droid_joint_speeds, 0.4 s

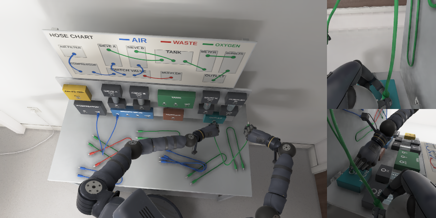R joints 66 41 -56 51 128 -71 -148, 704 -260 255, 74 42 -53, -49 87 0, 2, tips 15 35 124, 16 58 126, 7 45 63, -10 43 55, -22 42 50. L joints 52 3 -76 56 -21 -21 21, 707 -95 97, 83 9 -55, -25 94 -24, 1, tips 18 -34 124, 17 -56 125, 7 -45 63, -10 -43 56, -22 -41 51. Torso joints 815. Base. Camera 115 -63 1442, 37 19 -91, 45 -89 -1

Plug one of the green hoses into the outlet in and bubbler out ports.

[-0.01, 0.02, 0.00, 0.04, 0.00, 0.01, 0.01, 1.00, 0.000, 0.000, 0.000, 0.000, 0.000, 0.000, 0.000, 0.000, 0.000, 0.000, 0.000, 0.000, 0.000, 0.000, 0.000, 0.00, 0.00, -0.02, 0.06, 0.03, -0.06, -0.02, 1.00, 0.001, -0.001, 0.000, 0.000, 0.000, 0.000, 0.000, 0.000, 0.000, 0.000, 0.000, 0.000, 0.000, 0.000, 0.000, 0.000, 0.000, 0.000, 0.000]
